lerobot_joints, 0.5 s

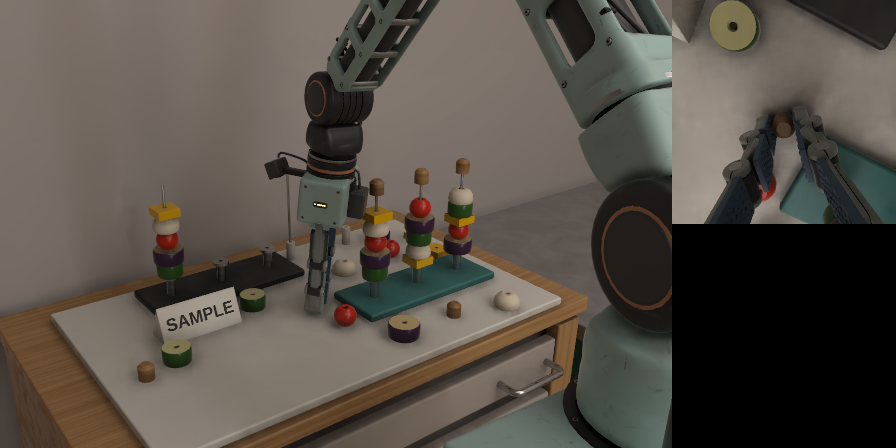R joints 11 40 10 100 -4 36 -45, 559 -5 35, 8 7 -99, 71 -70 1, 19. Torso joints 435. Base. Camera -242 476 517, 78 -50 -37, -54 -84 0
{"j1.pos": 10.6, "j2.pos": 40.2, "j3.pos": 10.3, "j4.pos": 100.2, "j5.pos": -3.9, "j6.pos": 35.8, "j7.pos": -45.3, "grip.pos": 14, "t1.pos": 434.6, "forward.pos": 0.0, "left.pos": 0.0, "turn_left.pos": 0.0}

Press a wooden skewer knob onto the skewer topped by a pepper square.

{"j1.pos": 10.7, "j2.pos": 38.9, "j3.pos": 10.5, "j4.pos": 100.1, "j5.pos": -3.7, "j6.pos": 37.2, "j7.pos": -45.3, "grip.pos": 0, "t1.pos": 434.7, "forward.pos": -0.2, "left.pos": -0.2, "turn_left.pos": 0.0}
